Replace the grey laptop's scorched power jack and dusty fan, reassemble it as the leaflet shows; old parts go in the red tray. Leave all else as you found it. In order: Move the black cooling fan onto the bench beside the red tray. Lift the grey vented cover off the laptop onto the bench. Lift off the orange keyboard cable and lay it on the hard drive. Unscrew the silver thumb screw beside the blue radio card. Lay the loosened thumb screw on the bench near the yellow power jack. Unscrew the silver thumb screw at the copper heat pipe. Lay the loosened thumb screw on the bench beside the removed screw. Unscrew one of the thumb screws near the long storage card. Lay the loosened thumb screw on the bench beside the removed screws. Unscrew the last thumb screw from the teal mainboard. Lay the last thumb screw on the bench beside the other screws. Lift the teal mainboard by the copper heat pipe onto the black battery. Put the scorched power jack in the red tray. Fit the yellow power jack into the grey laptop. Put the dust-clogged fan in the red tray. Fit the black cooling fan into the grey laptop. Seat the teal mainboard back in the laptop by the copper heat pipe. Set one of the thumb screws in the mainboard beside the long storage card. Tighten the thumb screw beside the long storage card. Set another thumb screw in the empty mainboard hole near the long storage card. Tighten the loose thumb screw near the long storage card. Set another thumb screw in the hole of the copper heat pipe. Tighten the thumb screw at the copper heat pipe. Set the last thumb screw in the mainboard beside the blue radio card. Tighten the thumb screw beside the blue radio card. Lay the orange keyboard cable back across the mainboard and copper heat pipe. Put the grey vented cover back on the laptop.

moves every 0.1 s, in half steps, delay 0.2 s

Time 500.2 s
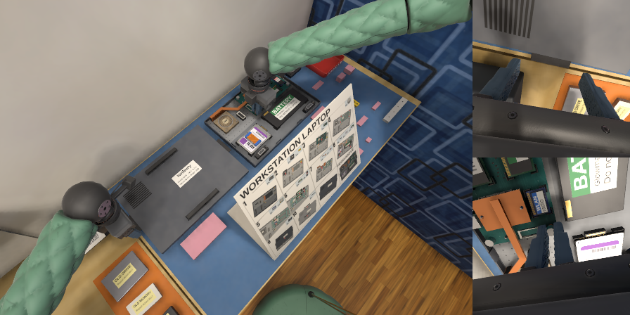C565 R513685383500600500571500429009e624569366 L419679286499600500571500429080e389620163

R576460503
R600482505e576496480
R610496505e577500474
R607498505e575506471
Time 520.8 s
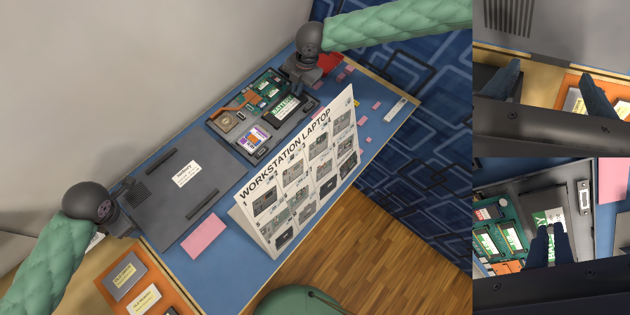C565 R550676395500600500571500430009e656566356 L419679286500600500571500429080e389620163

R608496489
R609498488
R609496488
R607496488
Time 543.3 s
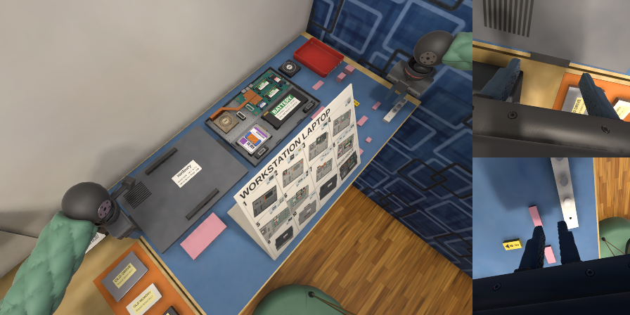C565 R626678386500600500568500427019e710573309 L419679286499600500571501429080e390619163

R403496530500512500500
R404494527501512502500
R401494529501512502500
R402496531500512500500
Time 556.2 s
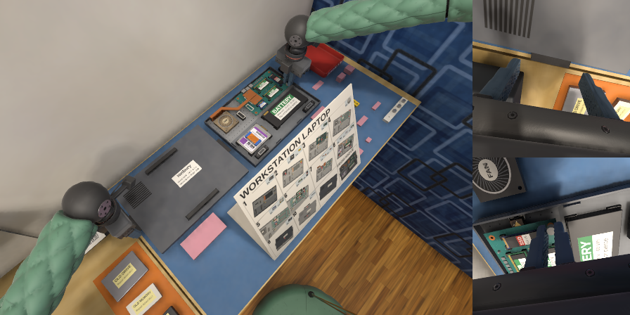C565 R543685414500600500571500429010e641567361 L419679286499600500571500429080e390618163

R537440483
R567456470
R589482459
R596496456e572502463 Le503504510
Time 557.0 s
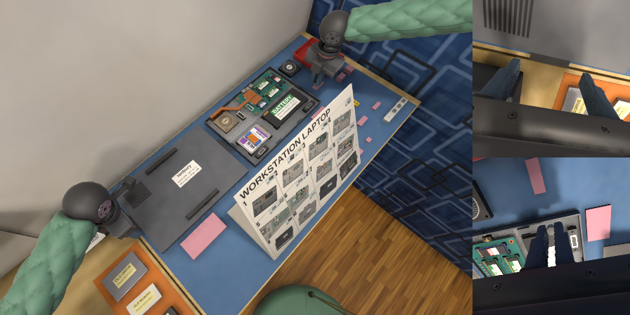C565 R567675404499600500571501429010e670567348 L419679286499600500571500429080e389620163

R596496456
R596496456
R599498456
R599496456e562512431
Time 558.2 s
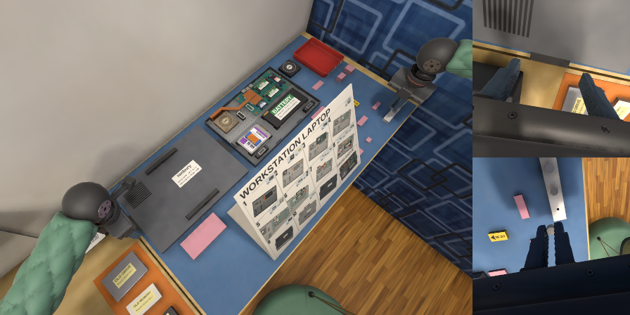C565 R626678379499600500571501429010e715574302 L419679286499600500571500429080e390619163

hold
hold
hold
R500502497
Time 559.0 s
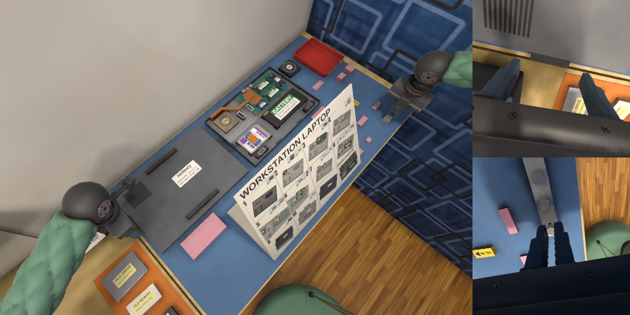C565 R629687378500600500570500429010e714574304 L419679286499600500571500429080e390619163

hold
hold
R499496496500500500510
R499496496498500501509
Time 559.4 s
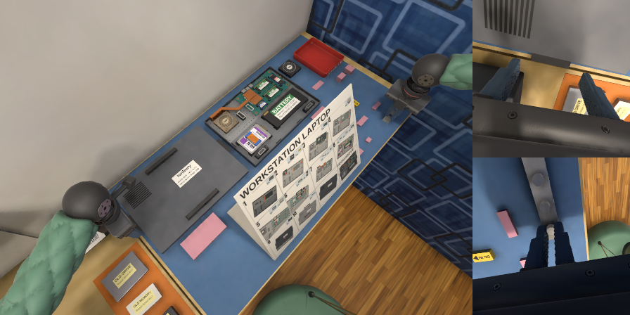C565 R629689378500600501570500429010e714574304 L419679286499600500571500429080e390620163

hold
R500496497500500500500
hold
R500496497
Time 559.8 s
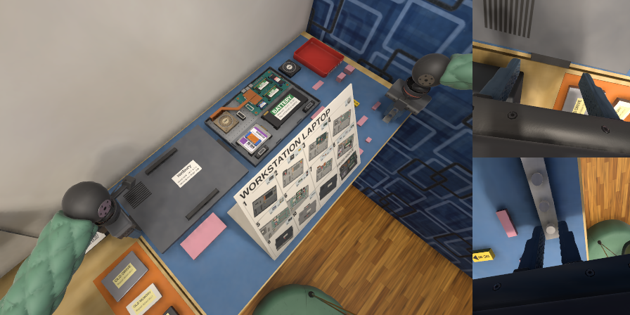C565 R629689378500600500570500429020e714574304 L419679286499600500571500429080e390620163

hold
R499494498
R499490498
R500488497
R499482496
R490456500
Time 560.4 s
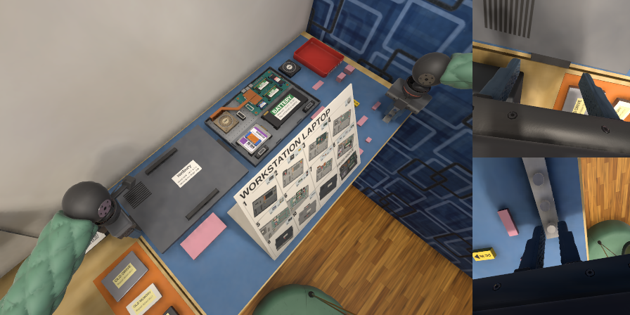C565 R629688378500600500570500429019e714574304 L419679286499600500571500429080e390620163

R477432506500500500503
R451442518e478504535
R421466527
R404484534
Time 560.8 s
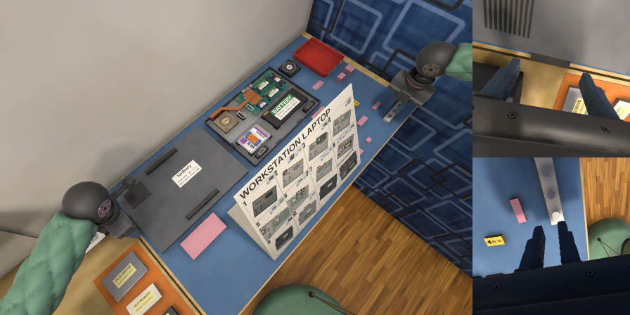C565 R625679379500600500570500429019e715574303 L419679286499600500571500429080e390620163

R401494537
R401496537
R403494533
R401494529
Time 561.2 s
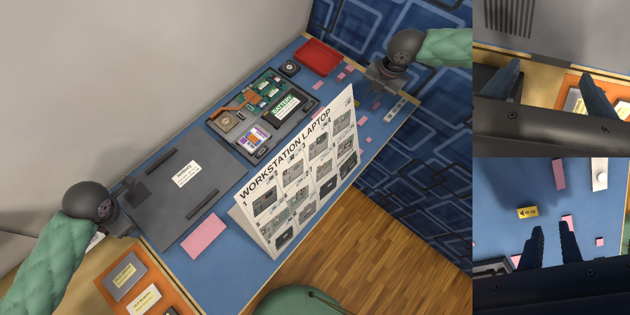C565 R605676387500600500570500429022e703572319 L419679286500600500571500429080e390620163

R401496527
R400496525e406486585
R395496526e399484579
R397494522e400482574
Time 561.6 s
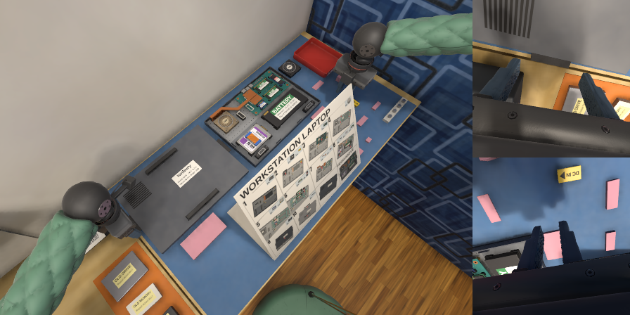C565 R583676394500600500570500429022e687570335 L419679286499600500571500429080e389620163

R399496513
R398494512
R395496508
R393496505
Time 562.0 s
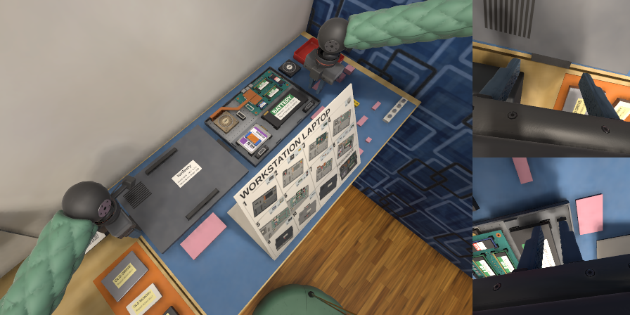C565 R560676398500600500570500429022e668567349 L419679286500600500571500429080e389620163

R396496503e392498545
R395496501e390496542
R394494502e389496537
R395496501e388504533
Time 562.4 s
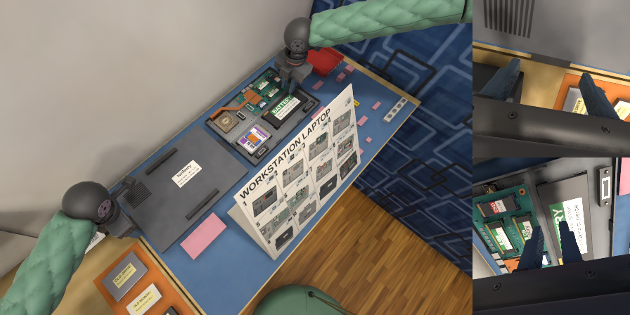C565 R537676400500600500570500429022e648566359 L419679286499600500571500429080e389619163

R398498499e388508529
R426514499
R453528499
R482524498
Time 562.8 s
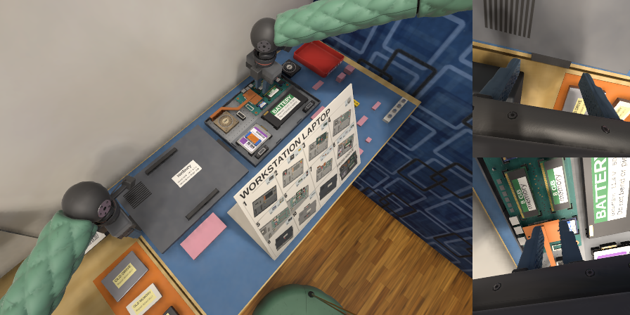C565 R515677400500600500570500429022e627565365 L419679286500600500571500429080e389620163

hold
hold
hold
R500504497500498500500
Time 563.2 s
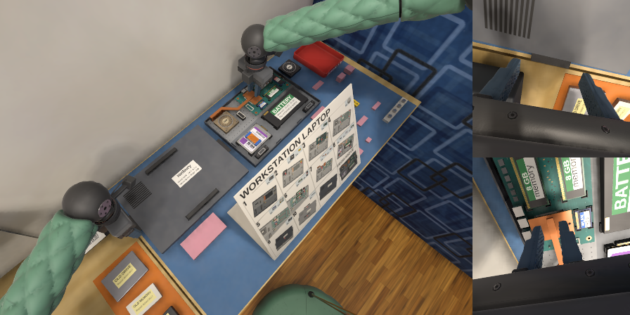C565 R511681401500600500570500429022e620567367 L419679286499600500571500429080e389620163

R500512500
R502516499
R500516497
R500510497
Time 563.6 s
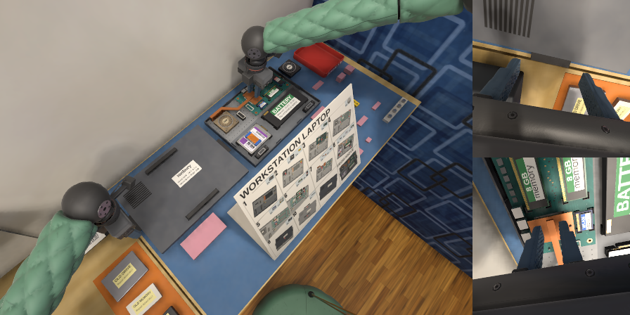C565 R511683401500600500571500429022e619568367 L419679286500600500571500429080e389620163

hold
hold
R500496497500500500478
hold
hold
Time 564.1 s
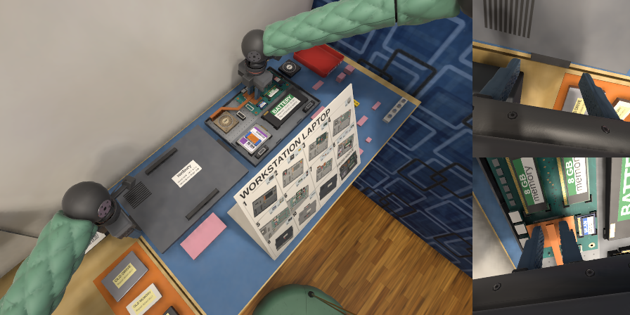C565 R511685401500600500571500429022e618569367 L419679286499600500571500429080e389620163

hold
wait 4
R500488497
R500480497
R500474497e487496502
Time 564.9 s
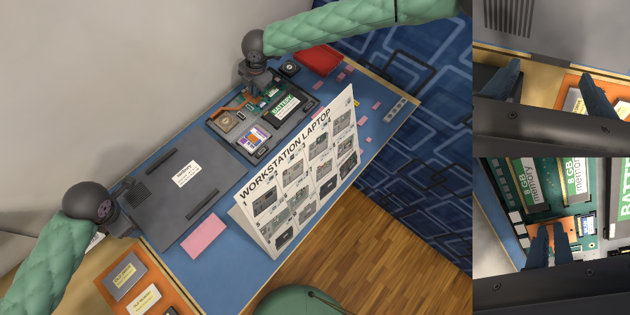C565 R511685401500600500571500429009e618570367 L419679286499600500571500429080e389620163

R504474495e487490502
R516474491
R531476488
R547484483
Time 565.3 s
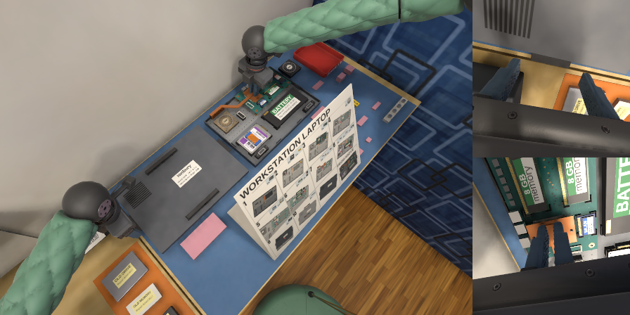C565 R511682401500600500571500429009e620567367 L419679286499600500571500429080e389619163

R558490478
R563494477
R563496477
R563496477e539502489
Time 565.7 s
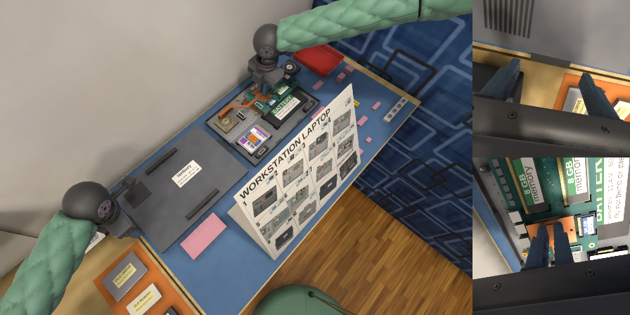C565 R521679398500600500571500429009e630566365 L419679286500600500571500429080e389619163

R556498479e535498490
R538506485
R520516490
R507518495
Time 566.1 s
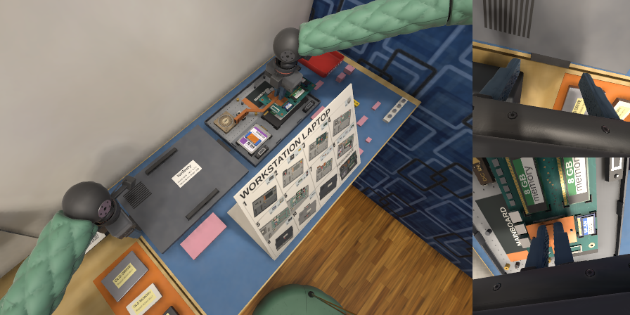C565 R534680394500600500571500429009e643566361 L419679286499600500571500429080e389620163

R502514496
R499506496
hold
hold
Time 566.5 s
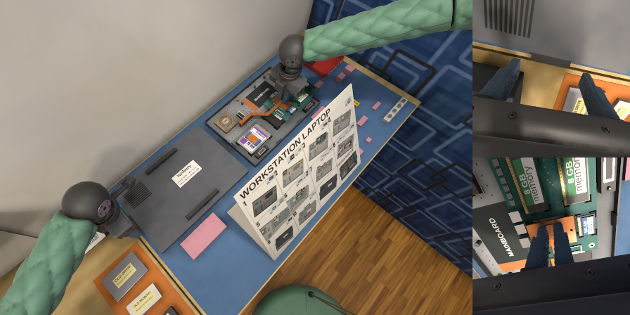C565 R537684393500600500571500429009e644567361 L419679286500600500571500429080e389620163

hold
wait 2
R500496497500500500512
hold
hold
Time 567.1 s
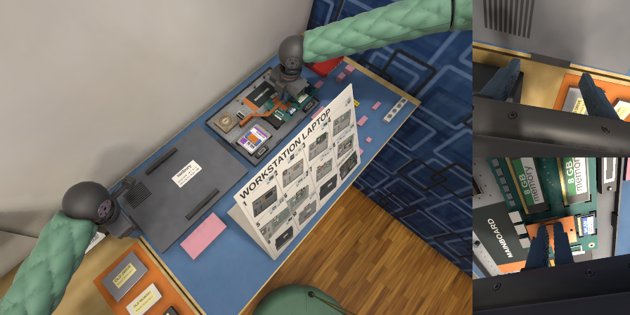C565 R537684393500600500571500429009e643568361 L419679286499600500571500429080e389620163

hold
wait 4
R500494497
hold
R500488497
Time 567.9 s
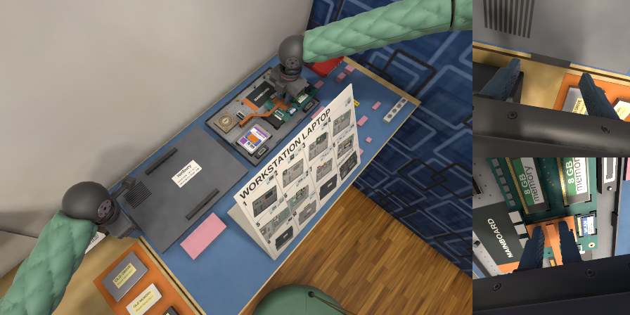C565 R537684393500600500571500429021e643568361 L419679286499600500571500429080e389620163

R500480497
R500468507500500500506
R500454527
R498456553
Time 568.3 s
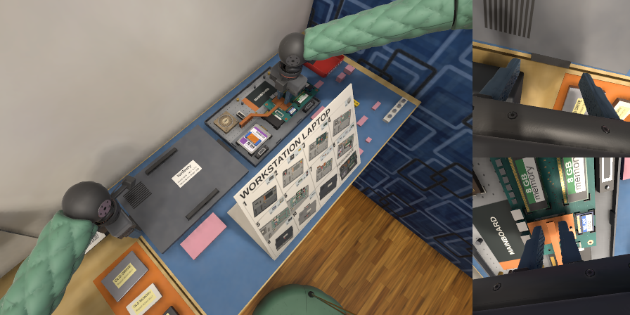C565 R537682393500600500571500429021e644567360 L419679286499600500571500429080e389620163

R497476576e460496514
R496492591e445502520
R494498595e440504519
R497508578e441512517
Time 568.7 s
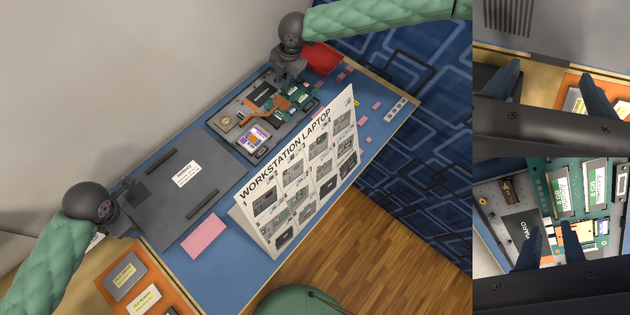C565 R536675407500600500571500430027e643566361 L419679286499600500571500429080e389619163

R498522553503500500500e449518514
R501526522e461520511
R503512505e473512507
hold
